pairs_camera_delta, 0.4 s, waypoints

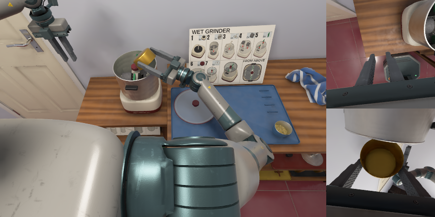R -75 -231 763, -87 -46 16, -48 75 -45, 94. L -417 -226 756, 6 55 83, 100 -2 -6, 29. Base. Camera 767, -6 -55 -83

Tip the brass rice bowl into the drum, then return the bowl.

R: position x=-2 y=-1 z=+0 grip=-9 | L: position x=+0 y=+0 z=+0 | base forward=+0 left=+0 turn_left=+0.0
